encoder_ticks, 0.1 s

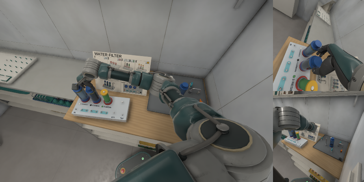R joints 54 21 -61 91 41 -68 23, 594 52 206, 1 -2 -100, 82 58 0, 51, tips 15 14 125, 24 79 125, 6 80 125, -10 40 62, -22 39 58. Torso joints 828. Base. Head -27 56. Camera 118 -35 738, 50 -25 -83, -45 -89 0
2660,2287,1355,3079,2516,1269,2304,51,15,14,125,24,79,125,6,80,125,-10,40,62,-22,39,58,828,0,0,2048,1742,2682

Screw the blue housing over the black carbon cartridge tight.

2701,2297,1351,2982,2793,1329,1892,50,15,15,125,23,80,125,6,80,125,-10,40,64,-22,40,59,828,0,0,2048,1743,2682
